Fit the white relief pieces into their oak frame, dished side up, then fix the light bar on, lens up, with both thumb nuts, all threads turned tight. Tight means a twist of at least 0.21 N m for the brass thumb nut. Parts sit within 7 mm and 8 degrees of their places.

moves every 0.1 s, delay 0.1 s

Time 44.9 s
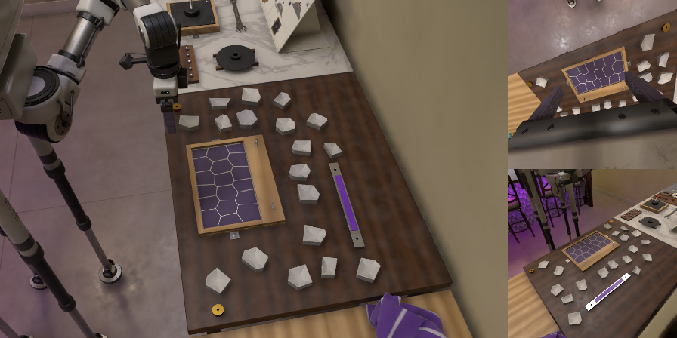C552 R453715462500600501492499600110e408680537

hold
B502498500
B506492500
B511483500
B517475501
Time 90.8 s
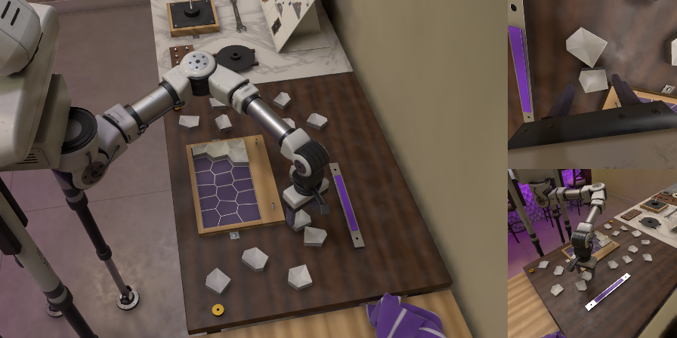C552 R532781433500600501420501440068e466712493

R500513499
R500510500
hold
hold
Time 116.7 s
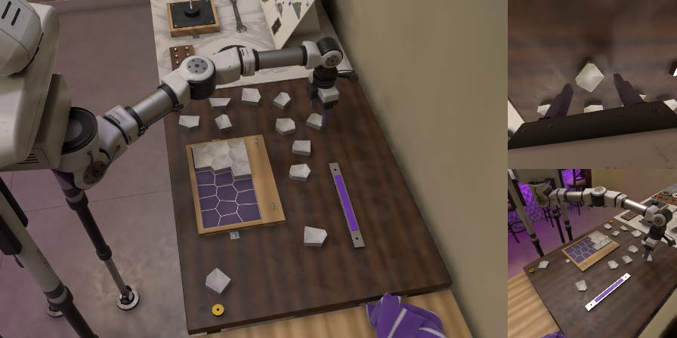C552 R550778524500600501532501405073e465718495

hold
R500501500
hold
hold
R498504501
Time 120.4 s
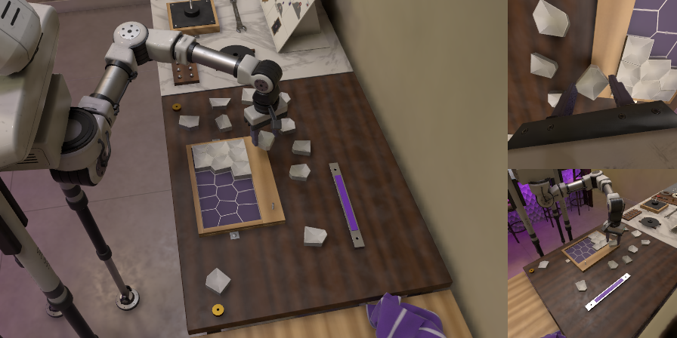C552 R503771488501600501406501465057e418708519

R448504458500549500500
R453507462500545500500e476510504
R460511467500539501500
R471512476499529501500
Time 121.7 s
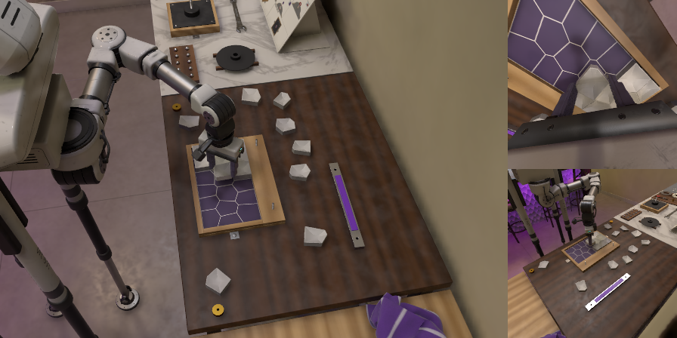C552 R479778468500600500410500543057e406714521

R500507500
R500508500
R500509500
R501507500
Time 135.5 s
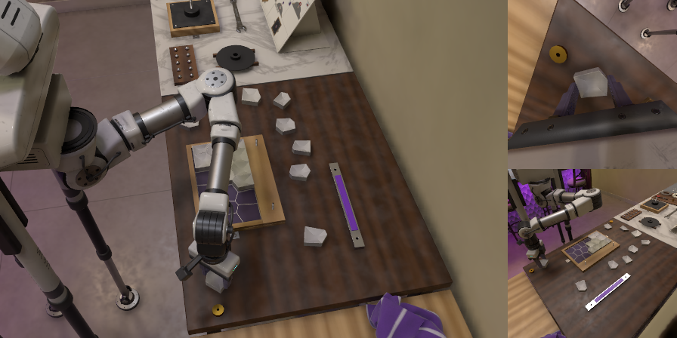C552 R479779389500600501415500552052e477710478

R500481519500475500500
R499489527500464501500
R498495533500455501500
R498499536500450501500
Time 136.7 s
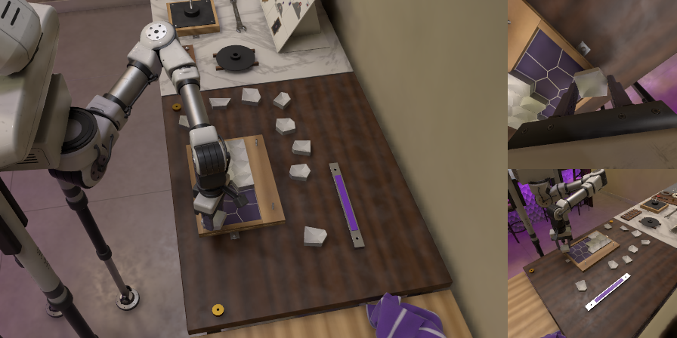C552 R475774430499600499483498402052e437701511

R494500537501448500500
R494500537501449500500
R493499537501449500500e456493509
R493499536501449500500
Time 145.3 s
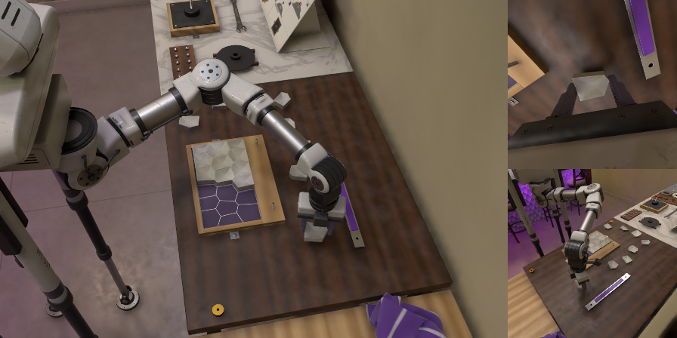C552 R541777422500600501599500484058e474705482

R478481514499537500500
R473492517499545500500
R471498519499550500500
R471500519500552500500
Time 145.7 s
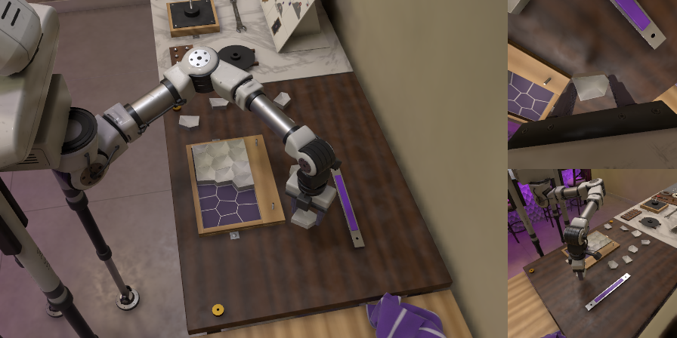C552 R531771428501600501575500434058e465705492

R471500519500552500500
R470500518500552501500
R470500519500552501500
R471500519500552500500
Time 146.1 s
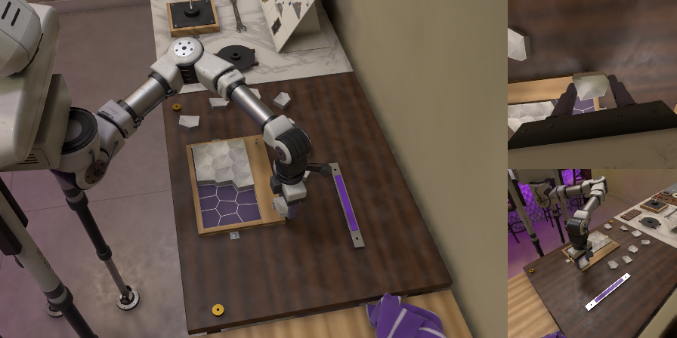C552 R519771436500600501511501401058e455706502

R471500519499552500500
R470500519500552501500
R470501519500552501500
R471504518500552500500
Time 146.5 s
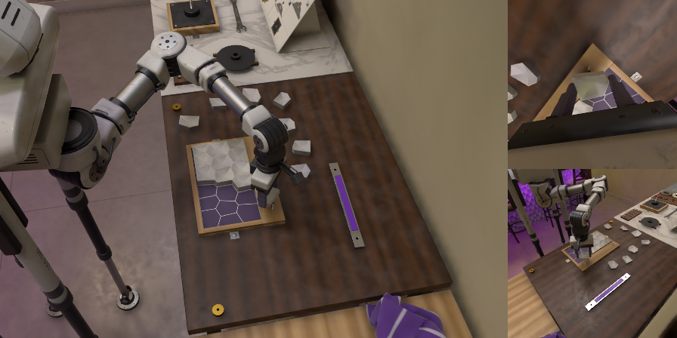C552 R507771444500600501441501419058e443709510

R473508517500547500500
R477512515500540500500
R484513511500530500500
R491511506500518500500
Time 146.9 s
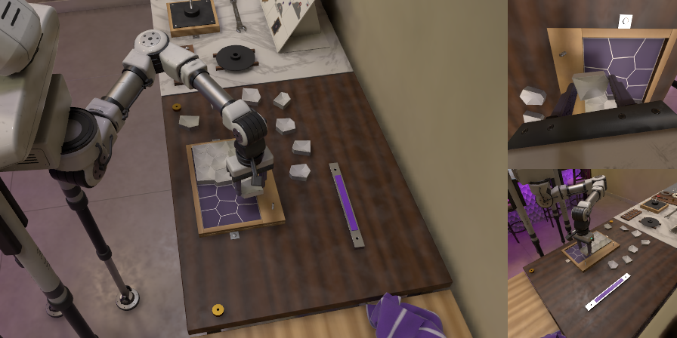C552 R496774451500600501405501470058e432713515

R496508502501508500500
R498505500e501506500
Re501505500
hold
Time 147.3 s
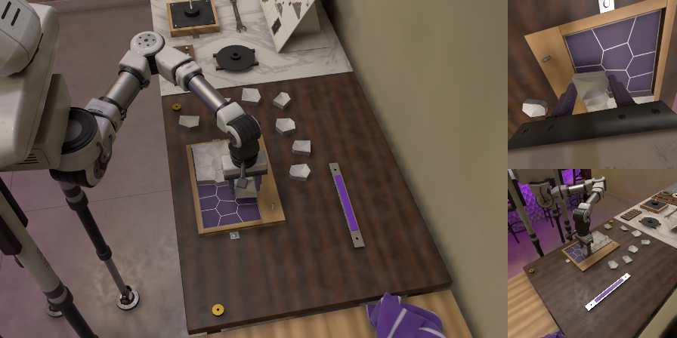C552 R494777452500600501402501481058e432715516

hold
R501501500
R501504499
R500507499
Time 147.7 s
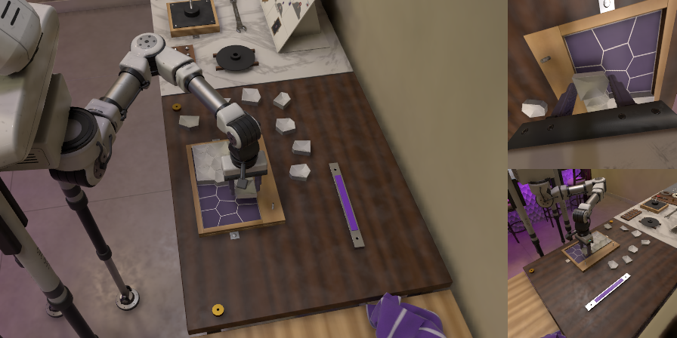C552 R495778452500600501402501480058e432716516

R500509499
R500511500
R500511500
R500509501
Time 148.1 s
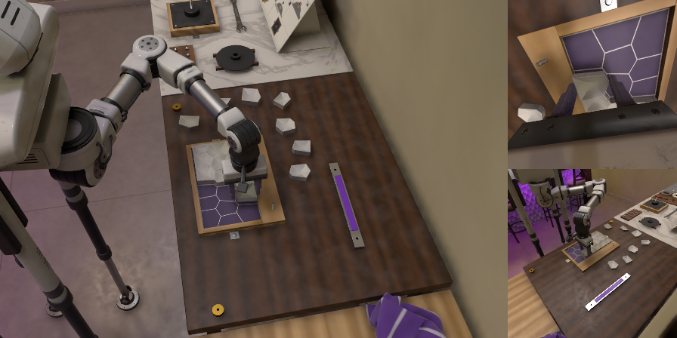C552 R495782452501600501402501480058e432718516

R501505502
R501502502
hold
hold
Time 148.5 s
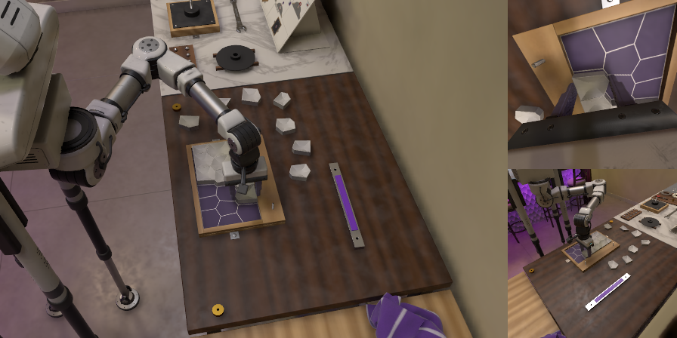C552 R495784452501600501402501481058e432718516

R500501500500500500516
hold
hold
hold
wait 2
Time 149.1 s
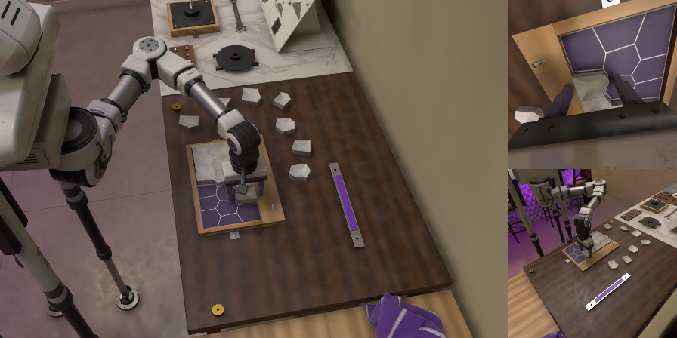C552 R495784452501600501402501481074e432719516

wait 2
R500494500
R501487501
R502480505
R505477512500501501500
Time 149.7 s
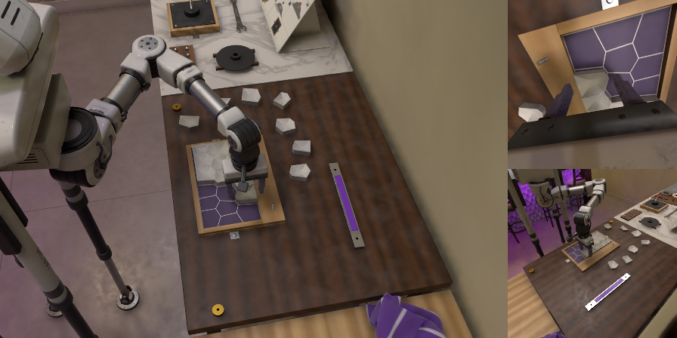C552 R495779453501600501402501481074e431716516

R511481525
R518488538500502500500
R522495548500503500500
R525499553500503500500
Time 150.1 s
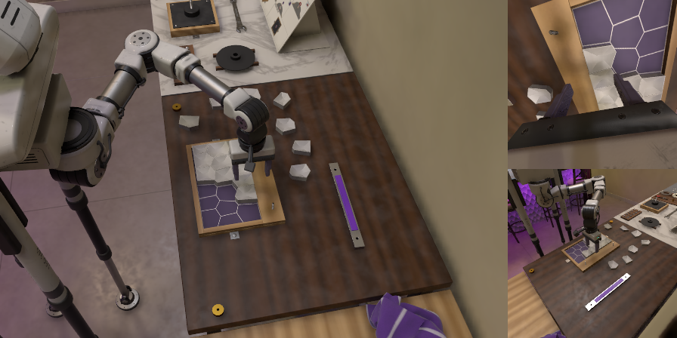C552 R501773467500600501401500484074e427714517

R526501556500503500500
R526501557500503499500
R526501557501503499500
R526501557501503500500
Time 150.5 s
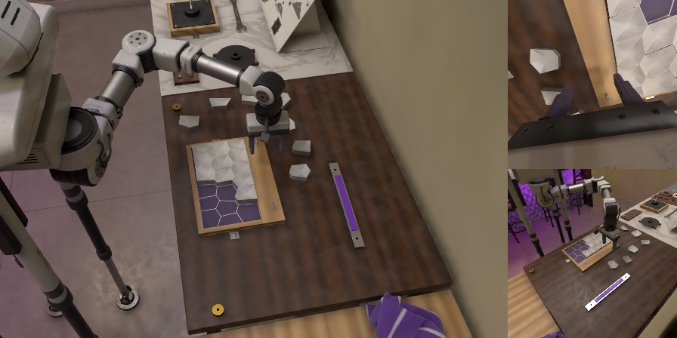C552 R512773490500600500401500488074e426715518

R526502556501503500500
R526504554500503499500
R523508548501503499500
R518511539501502500500
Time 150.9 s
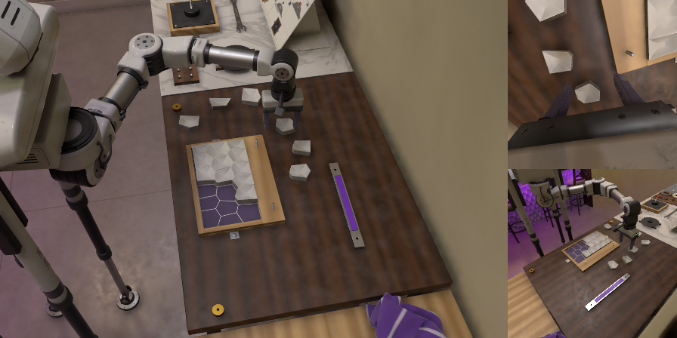C552 R522775512500600500400500492074e432717516

R512511525501501500500
R507509513
R503505504
R501503501
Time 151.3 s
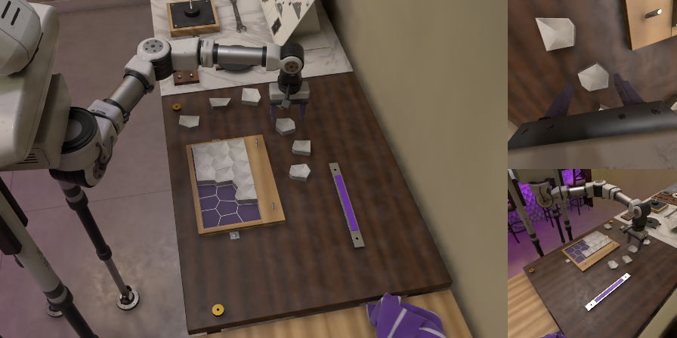C552 R525779519500600501400500493074e435719515

hold
hold
hold
R498504500
R497508501
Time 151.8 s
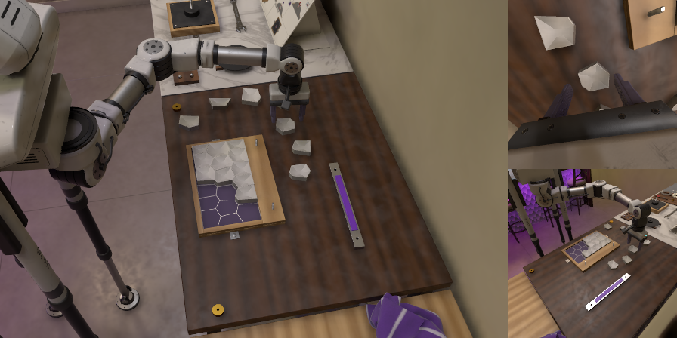C552 R525779519500600501400500493074e435719515

R497512502
R498513501
R499512500
R500508500
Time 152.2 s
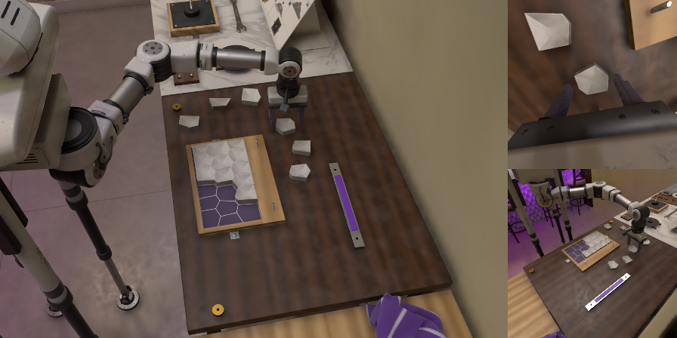C552 R524784520500600501400500493074e434721515

R501504500
hold
R500500500
hold
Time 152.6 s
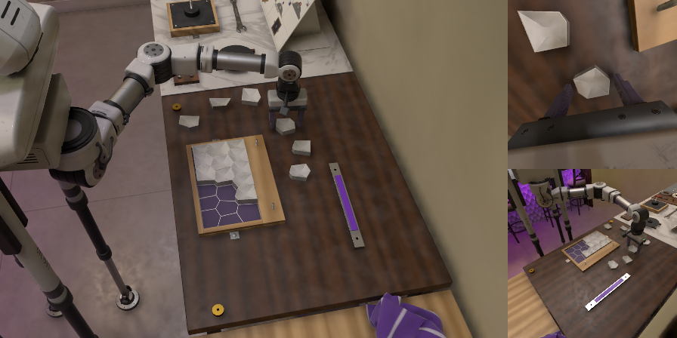C552 R524785520500600501400500493074e434722515

R500500500500500500460
R500500500500500500460
R500500500500500500460
hold
R500500500500500500460
R500500500500500500490
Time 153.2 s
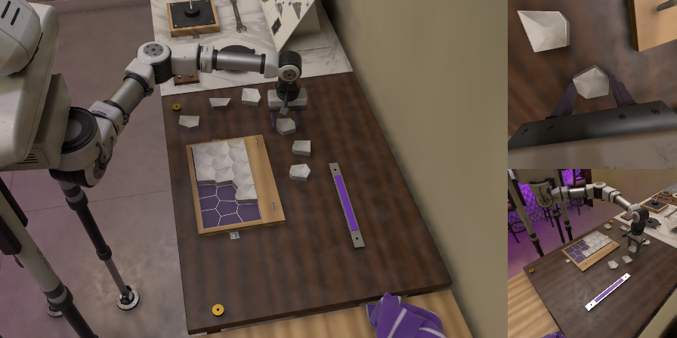C552 R524785520500600501400500493058e434722515

R500499500500500500490
R500493500500500500490
R500485500
R498475498500497500500
R496470494500491500500
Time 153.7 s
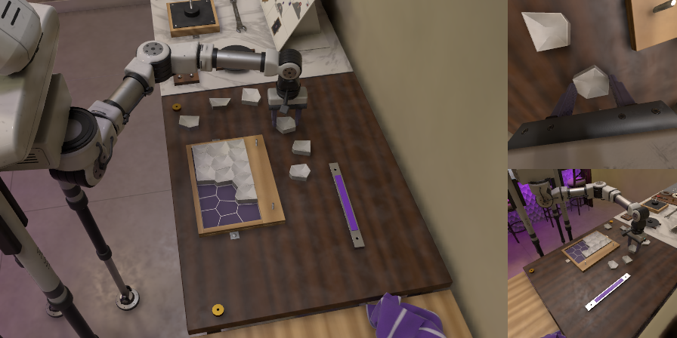C552 R524781520500600501400500493058e434719515

R490472486500481500500e490488503
R485477478499470501500
R480487471499460501500
R478495467499455501500
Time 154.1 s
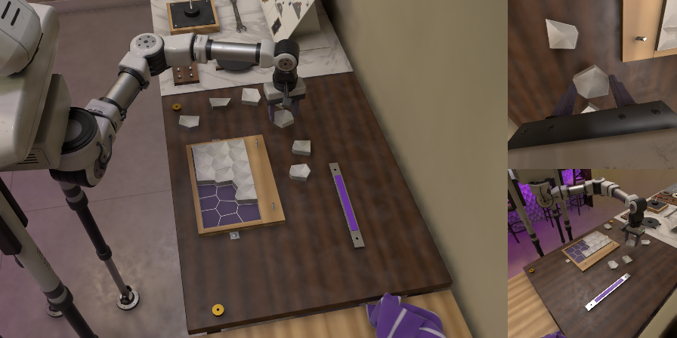C552 R519771513500600501408500461058e428714517

R476500464499452500500
R476500464499451500500
R476499465499451501500
R476499465499451501500e488495502
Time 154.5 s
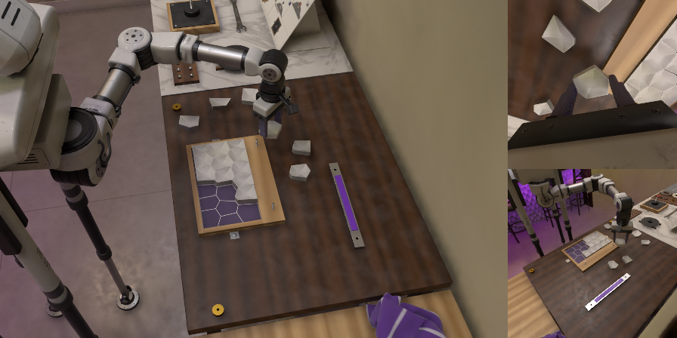C552 R510770498500600500453501412058e421711518

R476500464500451500500
R476500464500451500500
R476500465499451501500
R476500465499451501500
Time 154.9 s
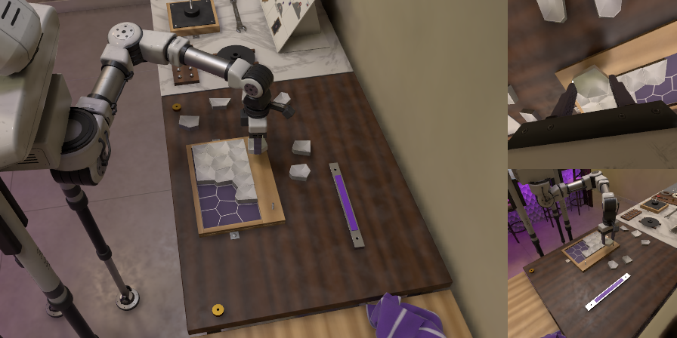C552 R500770484501600501520501402058e416708519

R476500465500451501500
R476500465500451500500
R476502465500451500500e499490498
R477505466500452500500
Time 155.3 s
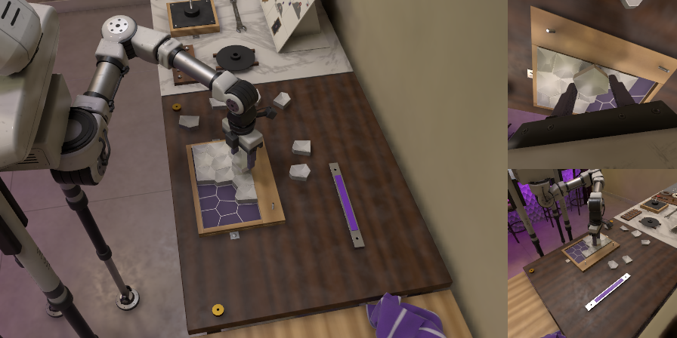C552 R490771469501600501578500438058e415702518

R480509470500458501500
R484512476500466501500
R490511485500478501500
R494509492499488500500
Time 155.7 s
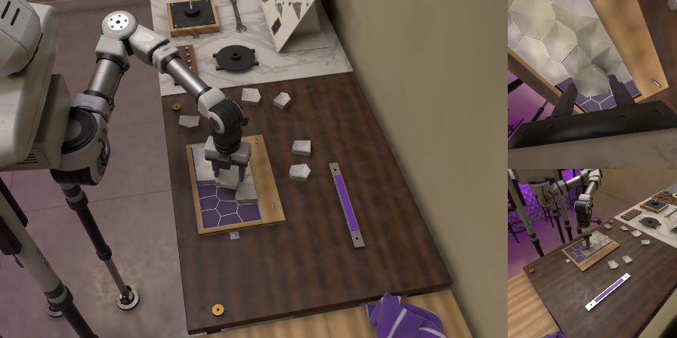C552 R483775458500600502599500488058e418700517

R498506497
R499504499500498500500
hold
hold
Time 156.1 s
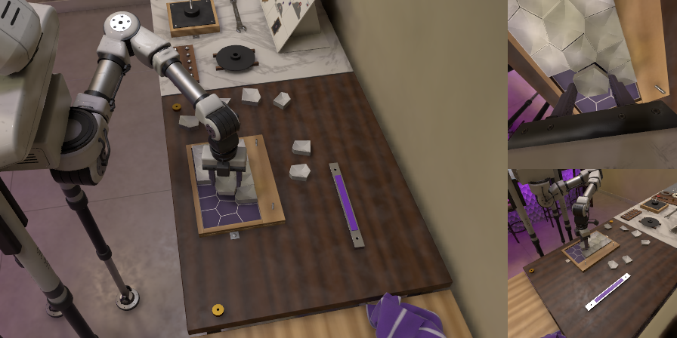C552 R482777457500600501600500495058e418700517

hold
R500501499
R499503497500499500500
R499505497
R500506499
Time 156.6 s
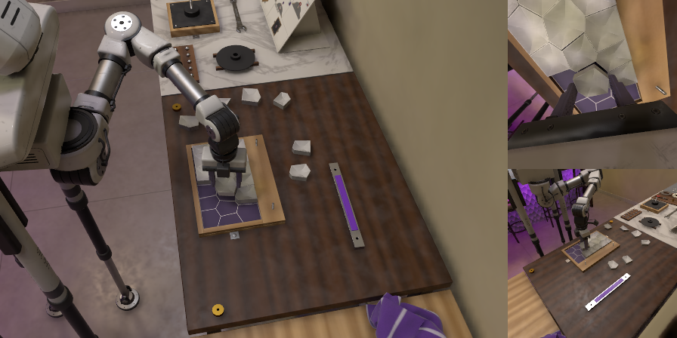C552 R481778456500600501600500496058e419701517

R500508500
R500509501
R501507501
R502504501500501500500
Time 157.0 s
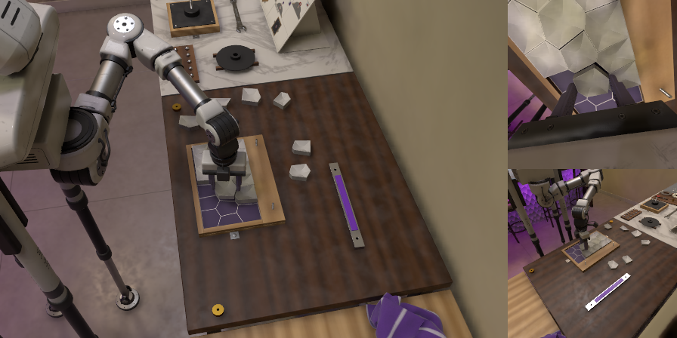C552 R481781456500600501600500496058e419702517

hold
R500501500
hold
hold
R500500500500500500511
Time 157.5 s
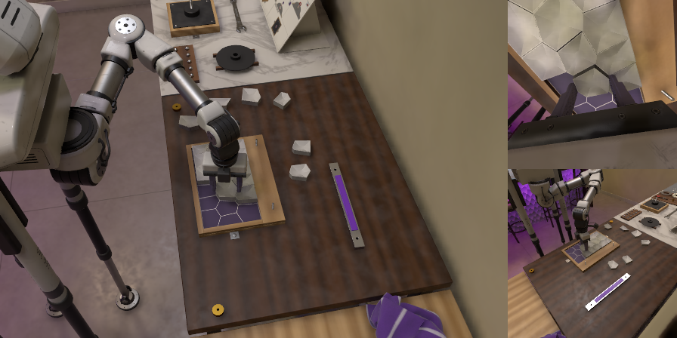C552 R482782456500600501600500495058e420703517

hold
hold
hold
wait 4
R500494500
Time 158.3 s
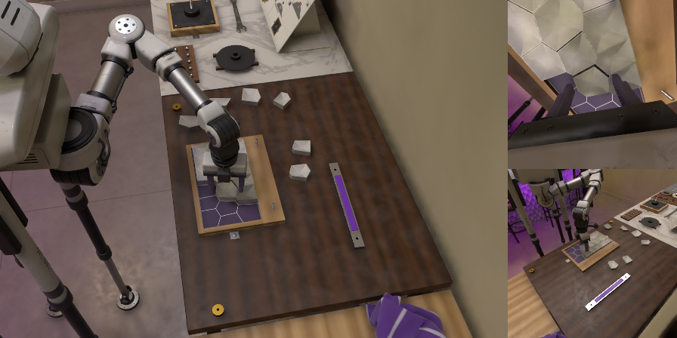C552 R482782456500600501600500495069e420703517

R501488501
R505483504
R511481508
R523486517
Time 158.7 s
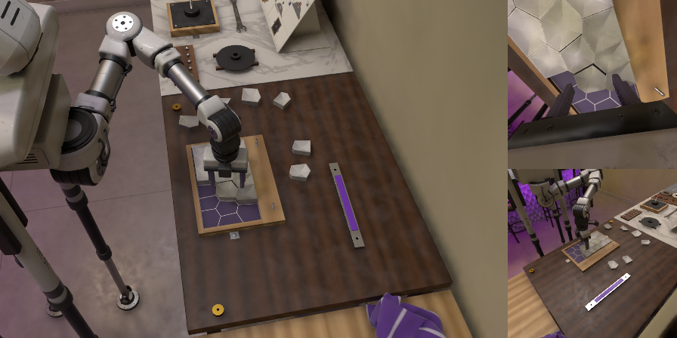C552 R484776458500600501600500495069e419700517

R536492527
R546498535
R552500539e522511497
R556500541e526514496
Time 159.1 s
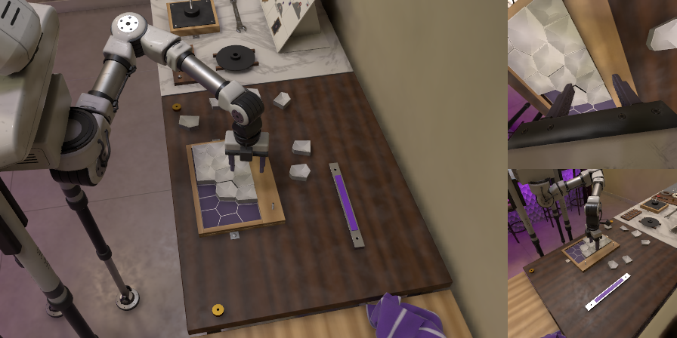C552 R501773471499600501600501495069e425702516

R557501542
R556503542
R554505541
R548508536
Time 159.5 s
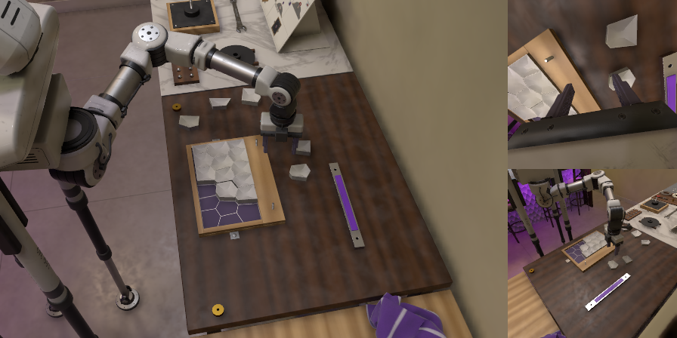C552 R524774488499600501600501495069e438707512

R539511529
R526510519501501498500
R514509510
R505506504
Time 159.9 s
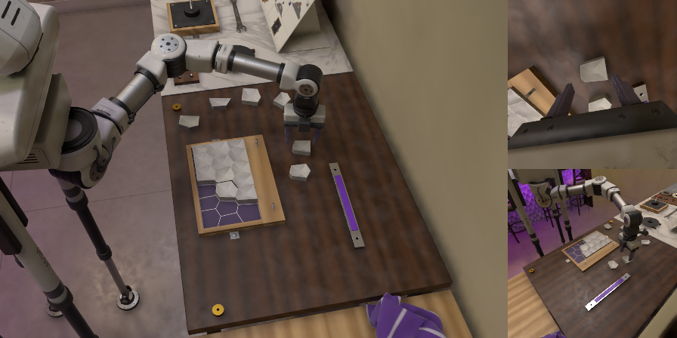C552 R535778496500600501600500494069e446711508

hold
hold
hold
R500504501500499500500
R499508503
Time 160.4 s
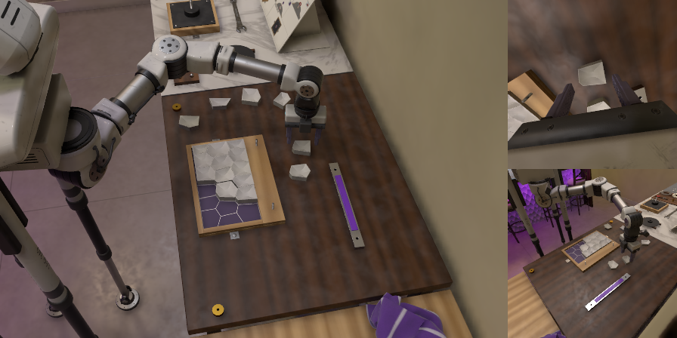C552 R536779497501600501600499494069e446712508

R499512502
R499513501
R500512499
R500509500
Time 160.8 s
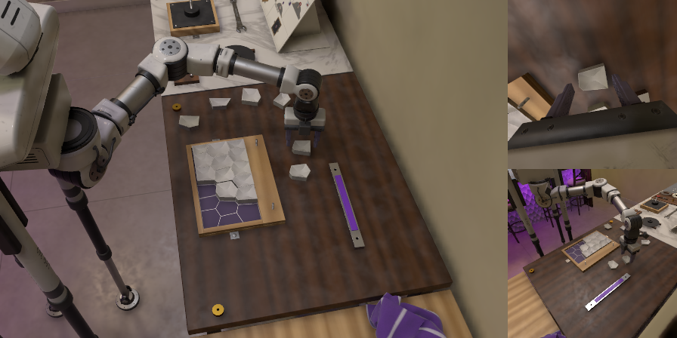C552 R535784498500600501600500495069e446714509

hold
hold
hold
R500500500500500500460
R500500500500500500460
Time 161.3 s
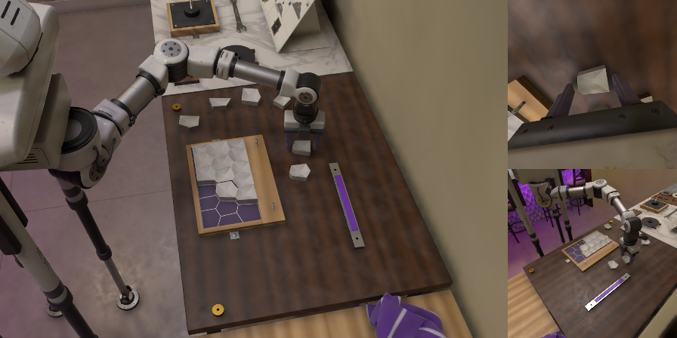C552 R535785498501600501600500495069e447715509

R500500500500500500460
hold
R500500500500500500460
R500500500500500500490
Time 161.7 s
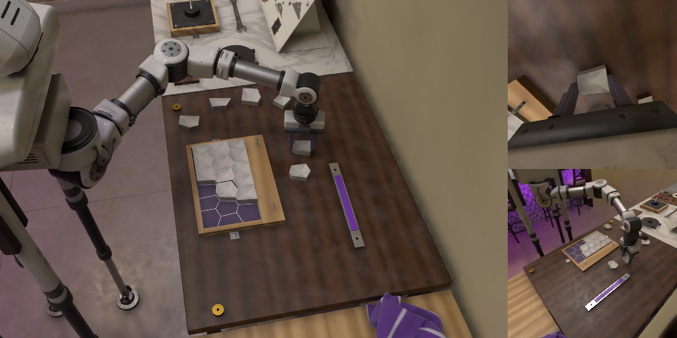C552 R535785498501600501600500495053e447715509

R500499500500500500490
R500493500500500500490
R500485500
R498476498500503500500
R493471496500508500500
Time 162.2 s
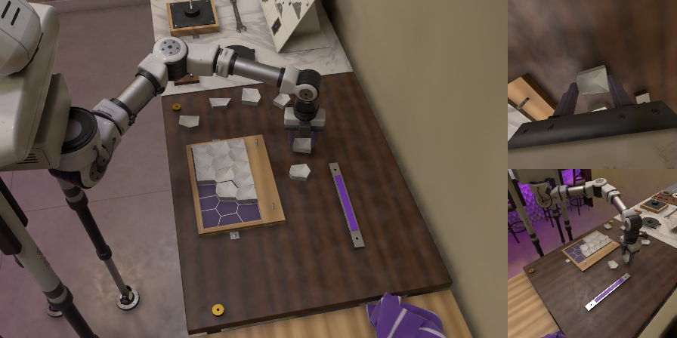C552 R535780497501600501600499493053e446712509

R485472492500519500500
R477478487499529500500
R469487482499538500500
R464495480500543500500
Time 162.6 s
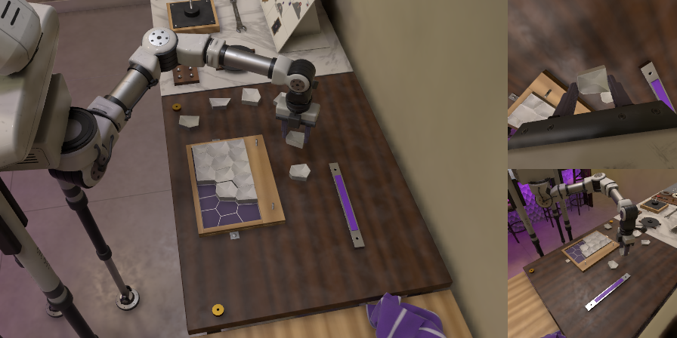C552 R526771492501600501590499457053e438707512

R462499479500546500500
R462500478499547501500
R462500478499547501500e475506509
R462500478500547501500
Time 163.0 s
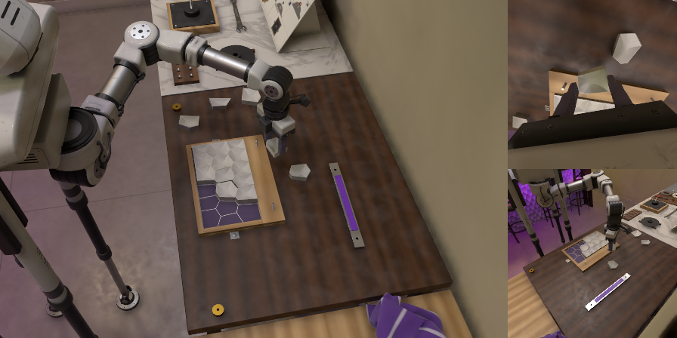C552 R511770484501600500545500411053e427707516

R462500478500547500500
R462500479500547500500
R462500479499546500500
R462500479500546501500
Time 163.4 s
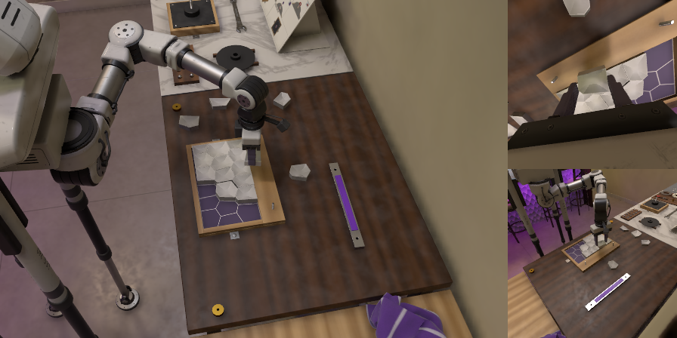C552 R495770475501600500480500402053e416708519

R462500478500547501500
R463501478500547500500
R463503479500546500500
R464505480500545500500
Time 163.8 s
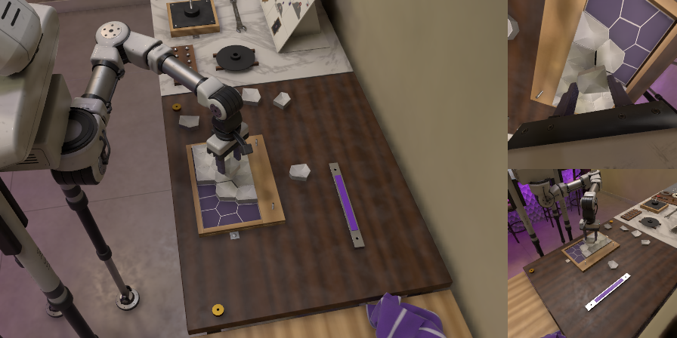C552 R480771466501600501423501436053e408710520

R468509482500540501500
R474512485500532501500
R483512490500521501500
R491509495500511500500
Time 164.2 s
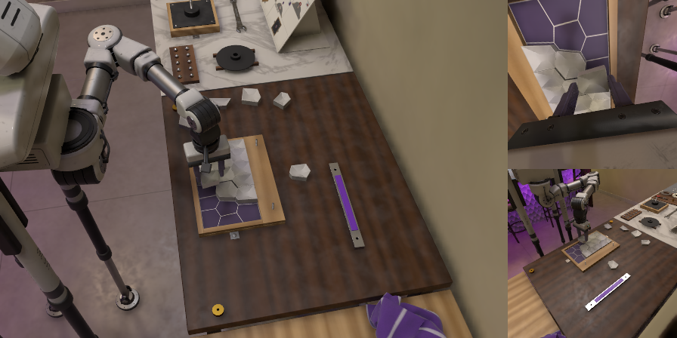C552 R469775460500600501403500477053e403714521

R497506498
Re499505501
R500501500499500500500
hold
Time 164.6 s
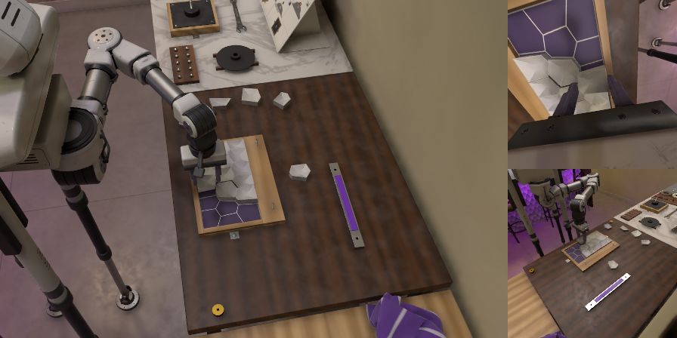C552 R468777459500600500402500481053e403716521

R500500500500500500500
hold
hold
R500501500
